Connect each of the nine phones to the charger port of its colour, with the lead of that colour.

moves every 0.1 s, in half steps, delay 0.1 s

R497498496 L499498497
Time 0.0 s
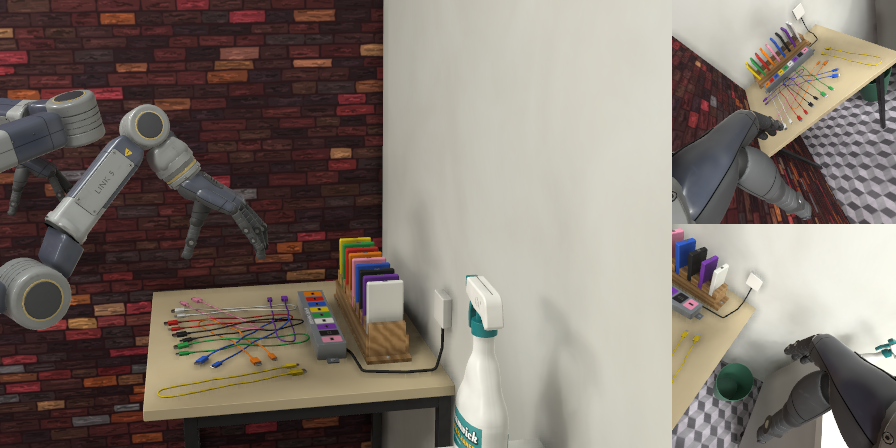C515 R453602603500600500599500511096t515488623i521606624m504606625r487607622l472604602e387605561 L342611711500600500401500489096t515512623i521394624m504394625r487393622l472396602e376557670

R497492496 L499492497
R499478497e502480501 L496478498e500482500
R499464497e502464501 L496464498e500466500
R497454496e502456501 L497456496e501460498
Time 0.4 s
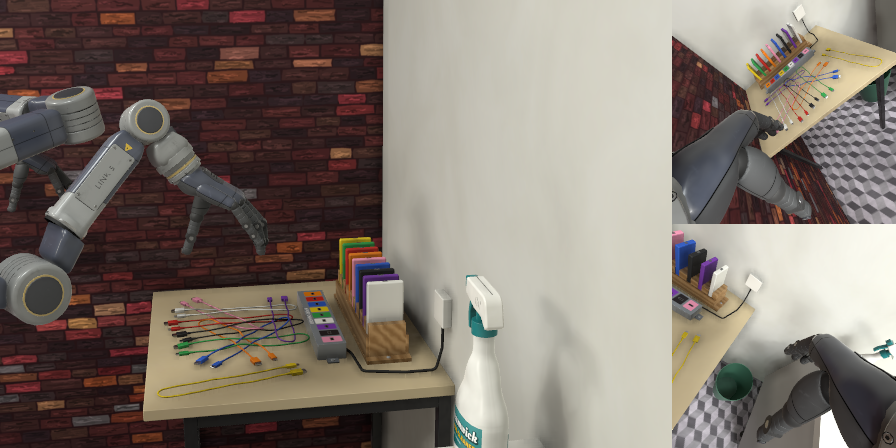C515 R453599603500600500599500511096t515488623i521606624m504606625r487607622l472604602e387604561 L342608711500600500401500489096t515512623i521394624m504394625r487393622l472396602e376555670

R497458496e500458500 L497458496e503464499
R496470498e498466499 L497468496e502466501
R498488499 L499486497
hold
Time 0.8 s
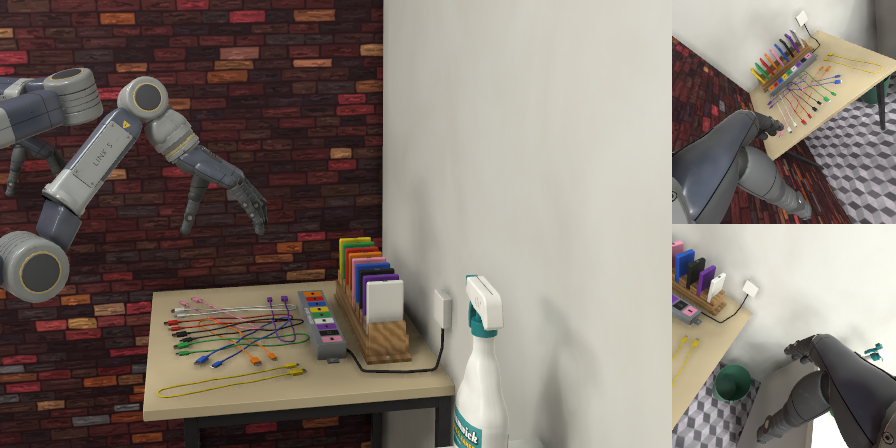C515 R453591603500600500599500511096t515488623i521606624m504606625r487607622l472604602e387595561 L342600711500600500401500489096t515512623i521394624m504394625r487393622l472396602e376547670

hold
R497496496
hold
R496498494503498499500t500505501i500496501m500495500r500495500l500497502 L499498497502498501500t500495501i500504501m500505500r500505500l500503502
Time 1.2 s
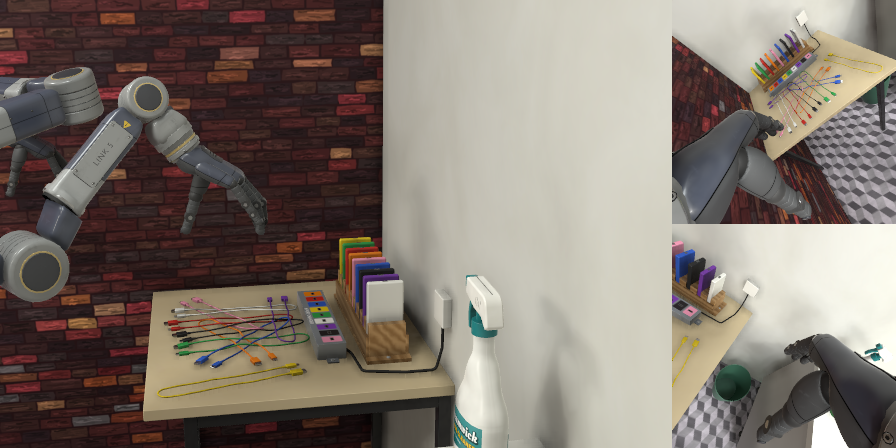C515 R453592603500600500599500511096t515488623i521606624m504606625r487607622l472604602e387595561 L343601711500600500401500489096t515512623i521394624m504394625r487393622l472396602e376547670

R493502481506494501500t500512501i500488501m500488500r500488500l500491505 L507504495506494505500t500489501i500512501m500512500r500512500l500509505e515486478
R489508464512488503500i500487501m500488500r500488500 L520512490513486511500t500489501i500513501m500512500r500512500e535480450
R481516438520480505500t500513500i500488500m500488500r500488500l501491504 L539520483523474522500t500487500i500512500m500512500r500512500l501509504e567502406
R477522418524472509500t500512500i500489500m500488500r500488500l501491503 L554528475532464531500t500488500i500511500m500512500r500512500l501510503
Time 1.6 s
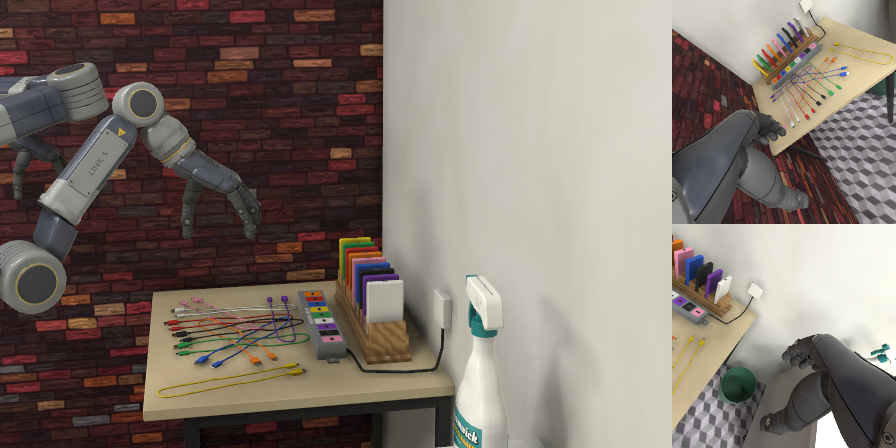C515 R451593598498600506598501518079t515499624i521593626m504595625r488595622l472596607e386598559 L345603711494600506402495481080t515501624i521407626m504405625r487405622l472404607e380544665

R476520411523472513500t500513500i500489500m500488500r500488500l501490502 L560530467537462533500t500488500i500511500m500512500r500512500l501510502e591582324
R477518418518474518500t500513500i500489500m500488500r500488500l500488501 L562532463538464532500t500487500i500511500m500512500r500512500l500512501
R476516433511478519500t500501500i500498500m500496500r500495500l500494500 L566534460539470525500t500499500i500502500m500504500r500506500l500506500
R477512447507482519500t501516498i500492499m500496499r500495500l500495500 L565532458538476518500t501484498i500507499m500504499r500505500l500505500
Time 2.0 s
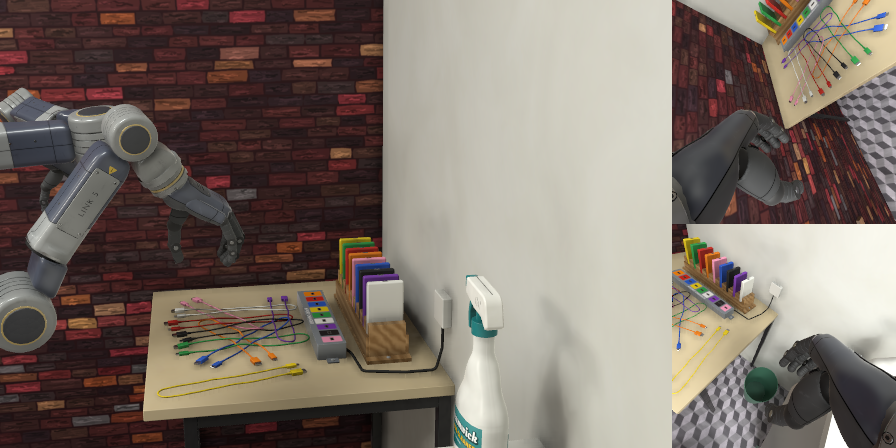C515 R446598581485597520593506537051t515514624i521580626m504580625r488580622l473582609e386608550 L358610704466590526414482452051t515486624i521420626m504420625r488420622l473418609e397559629

R482508463502486514500t500502500i500496500m500496500r500496500l500497500 L550524460531486510500t500498500i500504500m500504500r500504500l500503500
R490500475500492509500t500503500i500495500m500495500r500496500l500496500e516496481 L537516464523496502500t500497500i500505500m500505500r500504500l500504500e460552384
R499492484501494503500t500501500m500499500l500497500e533502431 L533516469518500500500t500499500m500501500e458536407
R495502482499494506500t502524495i500488498m500495499e544506379 L535518468516500499500t502476495i500512498m500505499
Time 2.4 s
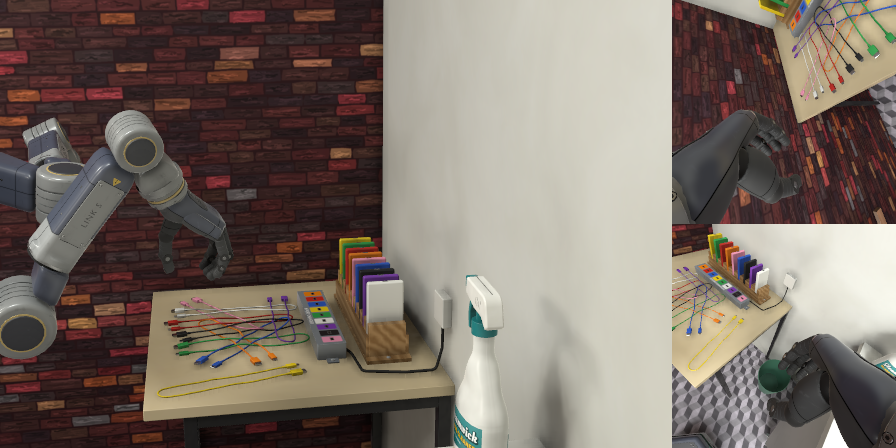C515 R443599574475595520588513546041t515519624i521575625m504576625r488576622l473578609e388609546 L368615697458581541420488441042t515482624i521425625m504424625r488424622l473422609e392576594

R486516469499492517500t500505500i500496500m500498500r500499500e535500390 L545520448518510491500t500494500i500504500m500502500
R482518458499488521500t499495501i500502500m500499500e525490406 L552520429520524481500t499505501i500498500m500501500
R482510454496486522500e525476401 L548518423516534476500
R479510450491486523500e524466398 L540514426508542475500
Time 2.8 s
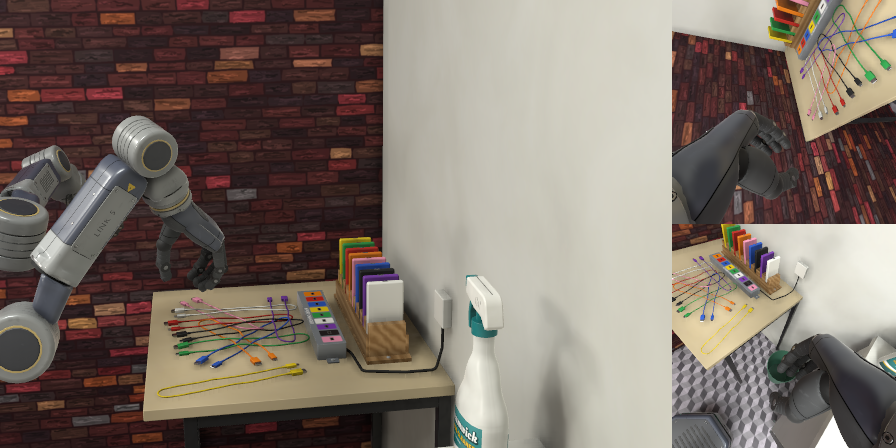C515 R440601567463592516582524552033t515525624i521572625m504574625r488575622l473577609e395608524 L379619686471577556414504450034t515476624i521428625m504426625r488425622l473423609e378586573

R478512449490484526500t500497500e520460403 L535512430499550475500
R478514449487482527500e515450408 L534510434492556476500
R478514445485480526500e510442409 L532506433486558478500
R474514439485480526500e505438416 L529502430484558483500
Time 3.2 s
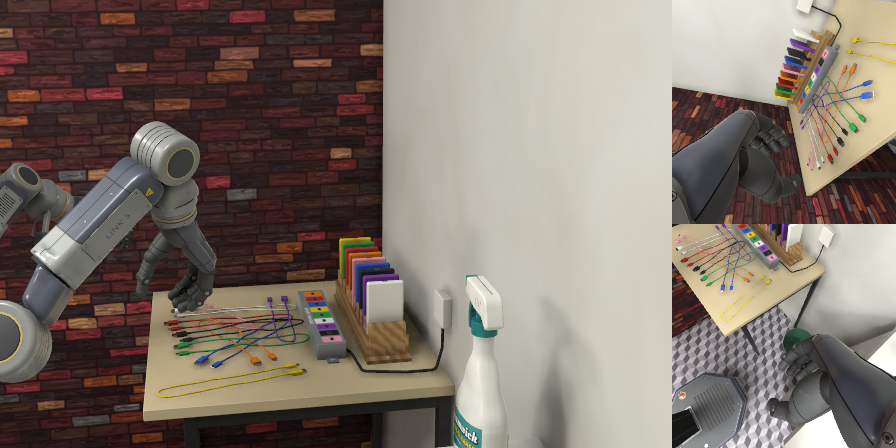C515 R435604555445584502568543559040t515520624i521574625m504575625r488575622l473577609e400600502 L388621671507580559403520484040t515481625i521425625m504426625r488425622l473423609e359602566

R467516429484480524500e498440421 L527500424479560488500
R463516425482480518500e491444427 L526498422477560491500
R459514423487484509500e477454423 L524494416476560495500
R457512422496486498500e460462412 L525492410474558499500
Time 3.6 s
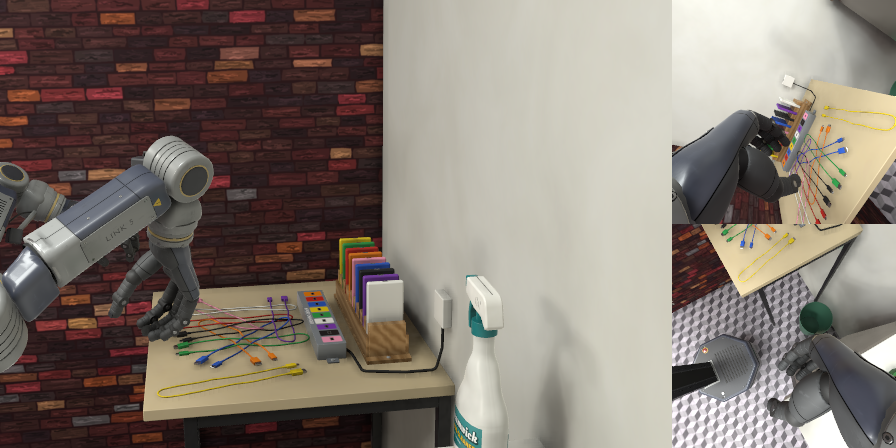C515 R429607540434574485553559561040t515519624i521574625m504575625r488575622l473577609e399587484 L395621656533584542406528518040t515481625i521425625m504426625r488425622l473423609e359612574

R457508419506492487500e437478404 L522488402477552502500
R456506421514498476500e415492400 L521484397481546507500
R457506428524502469500e394502403 L518480402484538510500e478512496
R460504434529506467500e380524418 L512478415489530513500e442564534
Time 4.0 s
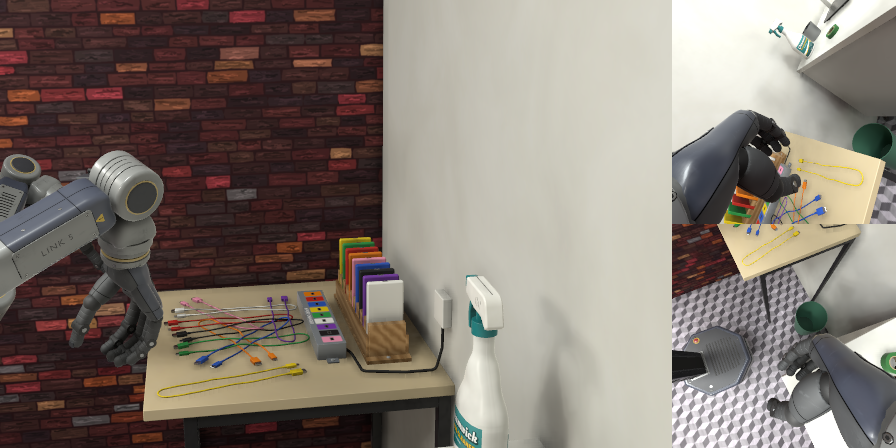C515 R420610521445582485556549567040t515519624i521574625m504575625r488575622l473577609e385582463 L401618631542590511420532550040t515481625i521425625m504426625r488425622l473423609e360613577

R466500446532508465500e376552443 L508480428492524512500e426596580
R469500459534510465500 L505484443493520510500e440588602
R478498472528510474500 L503490461494514508500e467554584
R489498481519506483500 L500496478495508506500e483528554
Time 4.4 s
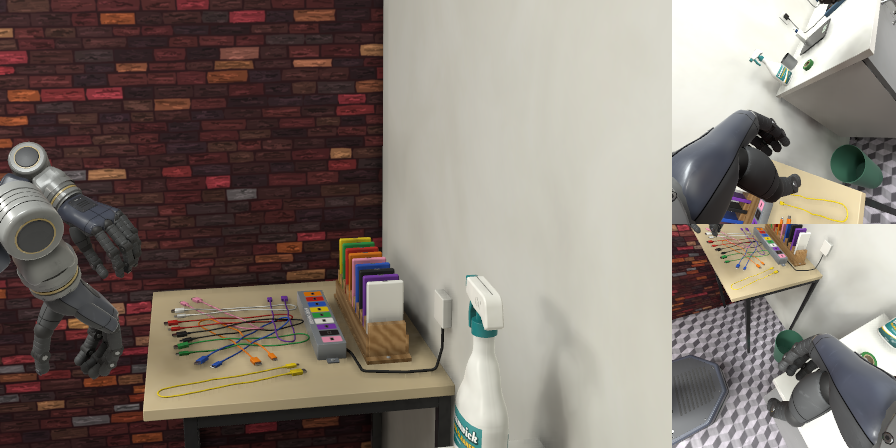C515 R413611511467594510569516571040t515519624i521574625m504575625r488575622l473577609e358592450 L403614616535594500427527562040t515481625i521425625m504426625r488425622l473423609e347629590

R495500491509502491500 L500498491e493512528
hold
hold
hold
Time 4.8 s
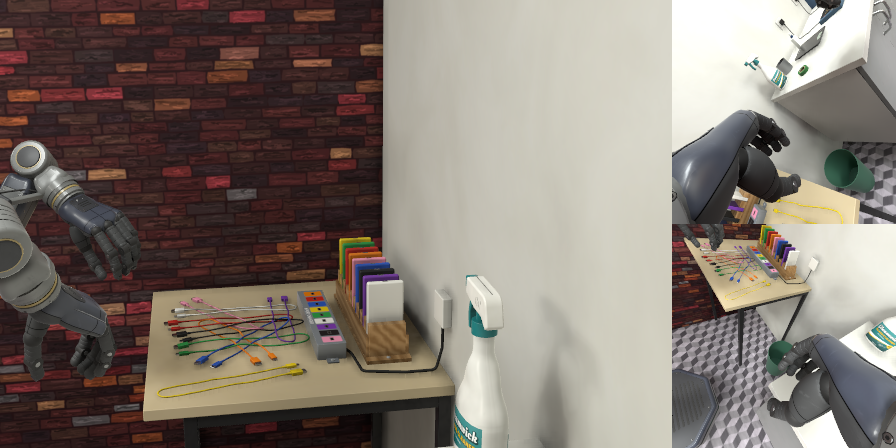C515 R413611509473595516570508571040t515519624i521574625m504575625r488575622l473577609e350598451 L403614613532595498427527563040t515481625i521425625m504426625r488425622l473423609e345633598

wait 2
R496498503 L496500503
R494498504 L496500505e497504510
Le499504511
L496498503
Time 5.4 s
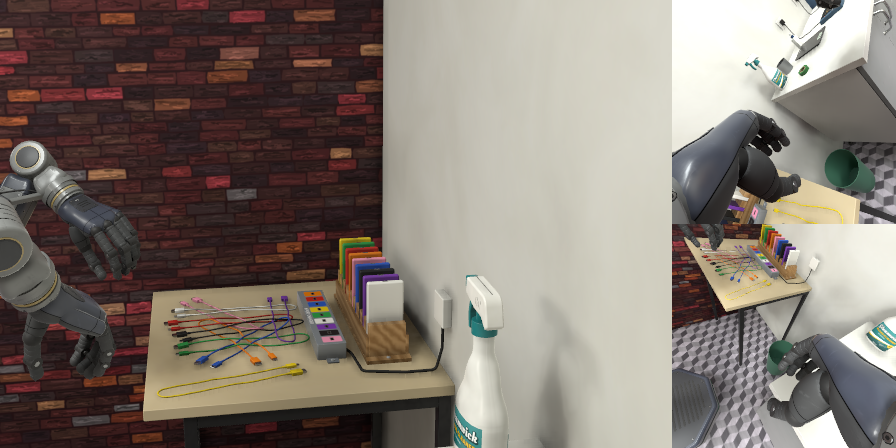C515 R413611509473595516570508571040t515519624i521574625m504575625r488575622l473577609e350598450 L403614614533594498427527563040t515481625i521425625m504426625r488425622l473423609e345634598

hold
hold
B501501504
B502502517
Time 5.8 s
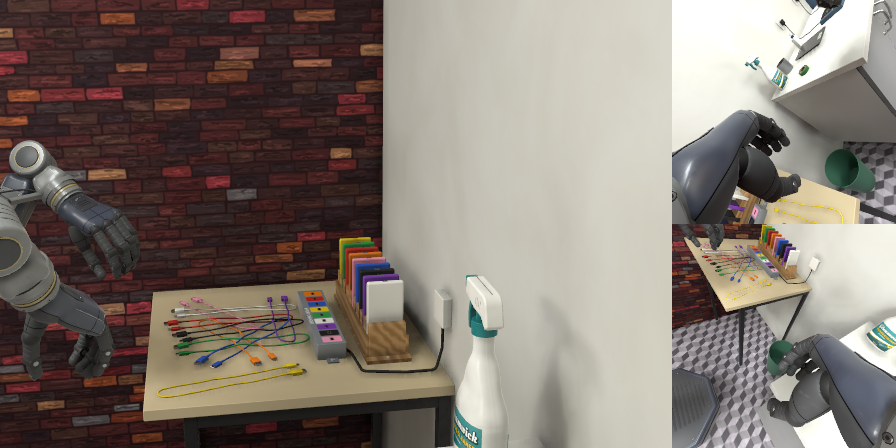C515 R412611510473595516570508571040t515519624i521574625m504575625r488575622l473577609e350598450 L402614614533594498427527563040t515481625i521425625m504426625r488425622l473423609e345634599

B504505536
B506507550
R499498506500500500500 B507508554
B506508549
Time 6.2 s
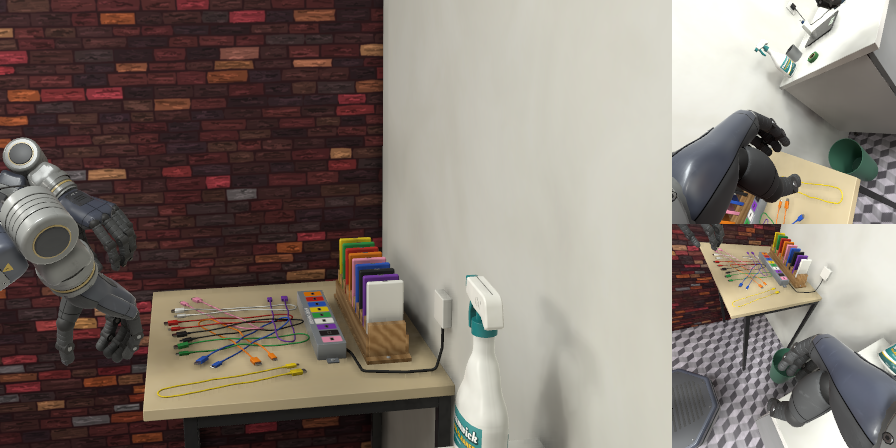C515 R420611524471595513562508578040t515519624i521574625m504575625r488575622l473577609e362598457 L398614627533594501421527555040t515481625i521425625m504426625r488425622l473423609e343634604

B504506536
B502503517
B503503504
B508507499
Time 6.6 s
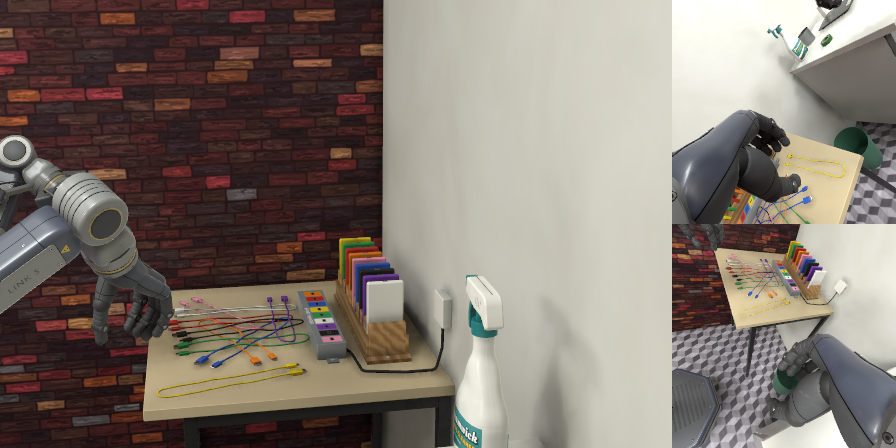C515 R424610537470595510555508583040t515519624i521574625m504575625r488575622l473577609e375598466 L394614637533594504416527547040t515481625i521425625m504426625r488425622l473423609e340634611

B515514500
B523521502
B529527503
B535532503
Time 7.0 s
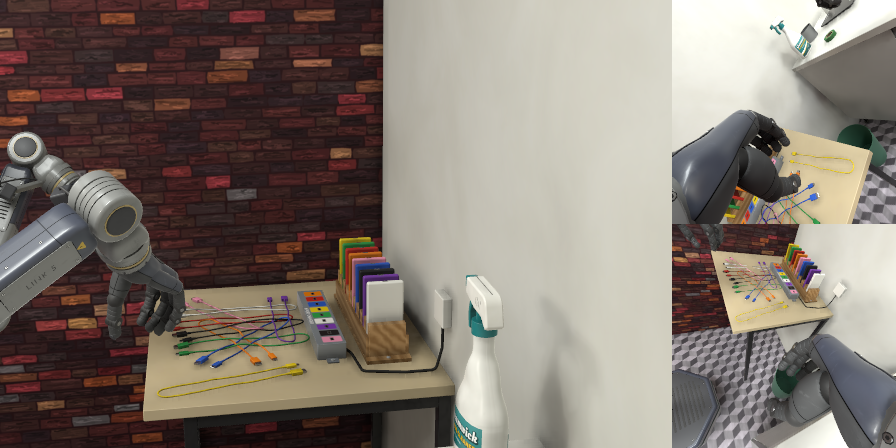C515 R429610545470595511555507583040t515519624i521574625m504575625r488575622l473577609e380598473 L398614645533594505416527547040t515481625i521425625m504426625r488425622l473423609e344634618

B539537503
B543540504
B546543504
B548545504
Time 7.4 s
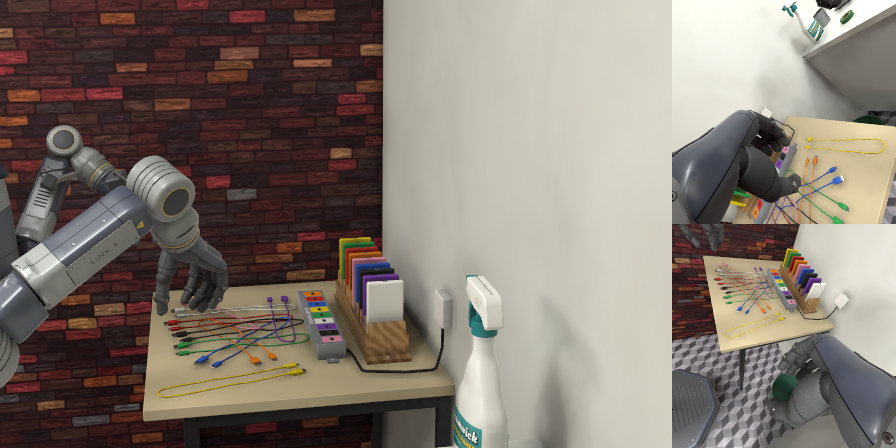C515 R441611568470595510554508584040t515519624i521574625m504575625r488575622l473577609e392598494 L409614668533594505415527546040t515481625i521425625m504426625r488425622l473423609e355634638

B550546504
B551547505
B550547505
B548545504
